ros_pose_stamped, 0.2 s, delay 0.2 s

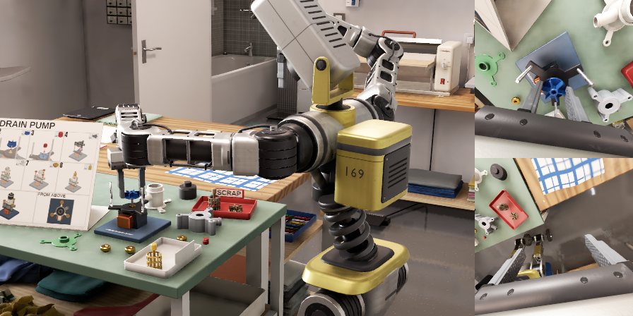R 369 -350 359, 0 0 -100, 0 -100 0, 110. L 556 140 108, 0 0 -100, -53 -85 0, 41. Base. Camera -723 1377 704, 58 -77 -27, -80 -60 0
right_pose: {position: {x: 0.3695, y: -0.3503, z: 0.3595}, orientation: {x: -1.000, y: 0.001, z: 0.000, w: 0.000}}
right_gripper: {position: 0.1100}
left_pose: {position: {x: 0.5561, y: 0.1396, z: 0.1078}, orientation: {x: -0.961, y: 0.278, z: 0.001, w: 0.001}}
left_gripper: {position: 0.0406}
base: {forward: 0.0000, left: 0.0000, turn_left: 0.000}

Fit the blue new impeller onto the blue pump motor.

right_pose: {position: {x: 0.3694, y: -0.3503, z: 0.3595}, orientation: {x: -1.000, y: 0.001, z: 0.000, w: 0.000}}
left_pose: {position: {x: 0.5560, y: 0.1397, z: 0.0863}, orientation: {x: -0.961, y: 0.278, z: 0.000, w: 0.000}}
left_gripper: {position: 0.0308}
